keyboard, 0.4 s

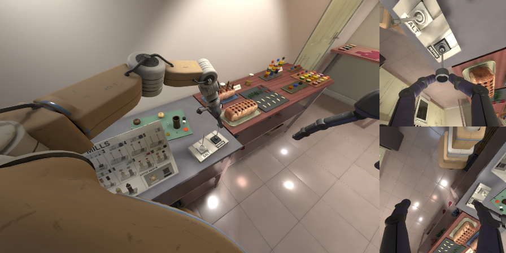R 323 239 148, 0 100 0, -87 0 50, 126, tips 0 -74 146, 0 74 147. L 159 490 465, 37 93 4, -12 0 99, 22, tips 0 19 145, 0 -20 146. Base. Head 30 48. Camera 678, 0 75 67, 100 0 0

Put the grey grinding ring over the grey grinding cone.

L> f62 x14
